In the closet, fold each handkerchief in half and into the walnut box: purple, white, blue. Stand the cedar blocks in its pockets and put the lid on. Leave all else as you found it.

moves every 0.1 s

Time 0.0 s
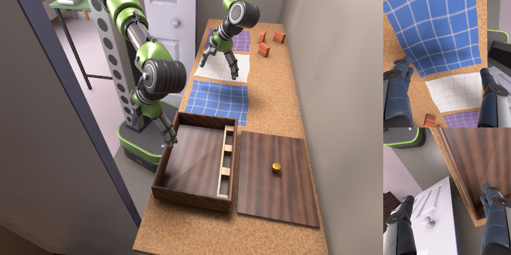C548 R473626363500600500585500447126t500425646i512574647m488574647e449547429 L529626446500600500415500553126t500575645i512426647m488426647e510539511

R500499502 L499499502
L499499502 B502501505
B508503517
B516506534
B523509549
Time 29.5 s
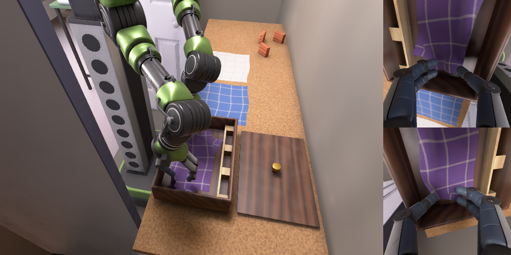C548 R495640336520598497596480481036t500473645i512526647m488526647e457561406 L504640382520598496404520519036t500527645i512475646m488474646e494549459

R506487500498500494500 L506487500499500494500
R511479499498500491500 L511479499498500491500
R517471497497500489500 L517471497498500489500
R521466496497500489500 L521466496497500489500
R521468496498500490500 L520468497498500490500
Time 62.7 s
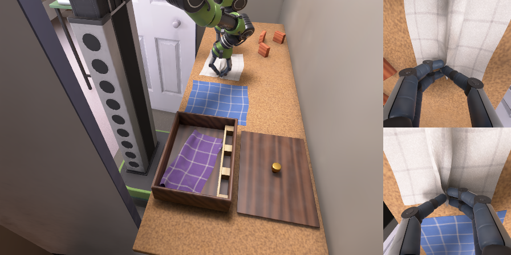C548 R536652478500600500597500477001t500491641i512509643m488509644e498549427 L546645525519598495405520523000t500498642i512485644m488488646e473560502

R496499500i500495499m500495499
R496499500t500504499i500495499m500495499
R495500500
R495500500t500505499i500495499m500495499
R495500500t500506498
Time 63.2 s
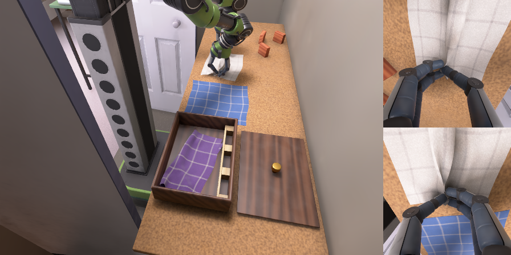C548 R534652479500600500597500477000t500492642i512506644m488506644e496550426 L546645525519598495405520523000t500498642i512485644m488488646e473560502

Ri500494498m500495498
Rt500507498m500494498
hold
Ri500493498
Rt500507497m500493497
Rt500508497i500492497
Rm500492497
hold
R499498500500500499500i500492497
R498496500499500497500
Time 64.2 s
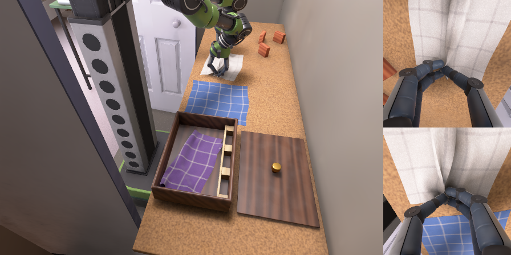C548 R534652479501600500597499477000t500492643i512506645m488506645e496550426 L546645525519598495405520523000t500498642i512485644m488488646e473560502

R498491500498500493500t500509496
R497485499497500488500m500492497
R497482499497500486500
R497483499497500487500i500491496
R498487500498500491500
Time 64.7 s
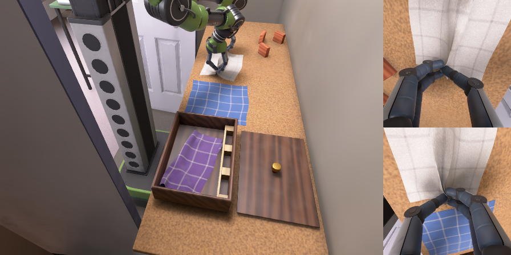C548 R533646479516599496596483477000t500492643i512505645m488505645e486555420 L546645525519598495405520523000t500498642i512485644m488488646e473560502

R499493500499500495500
hold
hold
R499499499
hold
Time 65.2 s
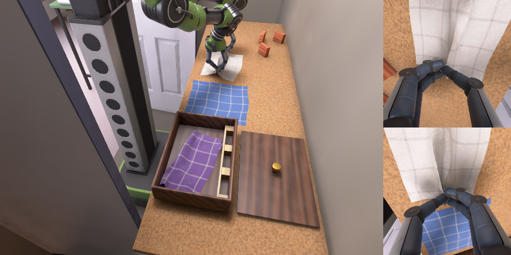C548 R533645479519598496595480478000t500492643i512505645m488505645e484556419 L546645525519598495405520523000t500498642i512485644m488488646e473560502

hold
hold
hold
R499499500 L499498500
R499494500500500498500 L499494500500500498500
R498488499499500497500 L498488500500500497500
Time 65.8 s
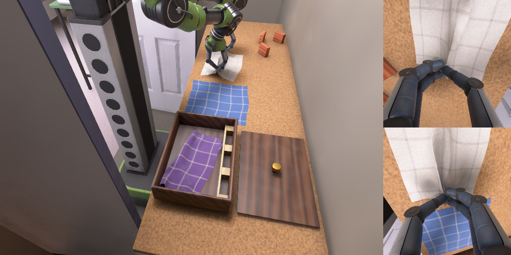C548 R533644479519598496595480478000t500492643i512505645m488505645e483556419 L546644525519598495405520523000t500498642i512485644m488488646e473560502

R498477499499500494500 L498477499499500494500
R497468499498500491500 L497468499498500492500
R498460500498500489500 L497460499497500489500
R499457499497500488500 L499456499497500488500
R504456498497500488500m500492496 L503455498497500488500
